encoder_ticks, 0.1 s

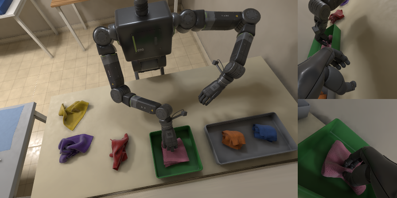R joints 41 0 -52 78 -4 -72 52, 562 44 38, 16 1 -99, 99 4 16, 3, tips 14 41 123, 24 58 126, 4 60 126, -13 52 122, -27 53 109. L joints 50 83 -65 118 105 -50 -47, 341 292 117, 0 0 -100, -35 94 0, 46, tips 15 -16 124, 21 -77 125, 4 -78 125, -12 -78 122, -28 -80 110. Torso joints 326. Base. Camera 739 -31 910, -50 -1 -87, 15 98 -10
2519,2049,1453,2930,2002,1224,2640,3,14,41,123,24,58,126,4,60,126,-13,52,122,-27,53,109,2622,2995,1312,3391,3247,1479,1517,46,15,-16,124,21,-77,125,4,-78,125,-12,-78,122,-28,-80,110,326,0,0,2048

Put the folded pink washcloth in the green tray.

2517,2041,1452,2920,1998,1212,2651,0,19,69,110,20,40,118,4,47,121,-13,51,121,-27,53,109,2621,2995,1312,3390,3247,1479,1517,46,15,-16,124,21,-78,125,4,-77,125,-12,-78,122,-28,-80,110,326,0,0,2048
